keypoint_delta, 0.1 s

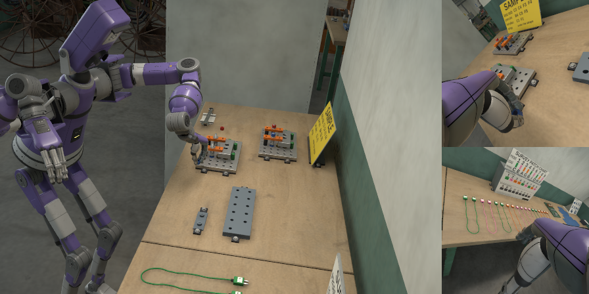R -402 636 988, 0 100 0, 64 0 -77, 96, tips 15 -12 123, 21 106 124, 4 106 125, -13 107 122. L -27 863 1450, -1 100 0, -64 0 -77, 9, tips 15 -34 124, 23 -57 125, 6 -60 125, -10 -42 56. Base. Camera 954, 3 48 88, 100 -7 0

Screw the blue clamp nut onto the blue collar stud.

R500500500t500500500 L510492530510500506493500496t499492497i500502499m500507497r500500500 B500500500
